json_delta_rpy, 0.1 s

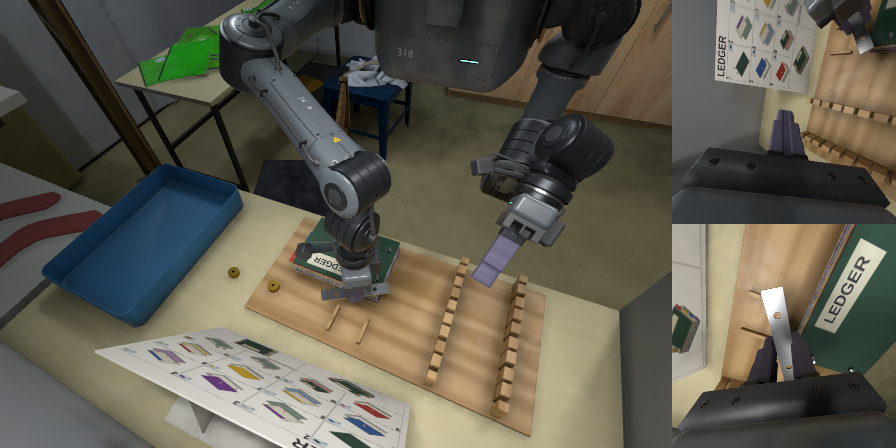R 519 -9 89, 0 0 -100, -86 -52 0, 23. L 506 196 260, 72 -25 -65, -67 0 -74, 0. Base. Camera 817 141 704, -55 -33 -77, -43 90 -7

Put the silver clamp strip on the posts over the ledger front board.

{"right": {"position": {"x": -7.7, "y": -0.2, "z": -0.1}, "rotation": {"roll": 0.3, "pitch": 0.3, "yaw": 4.2}, "grip": 0.00}}
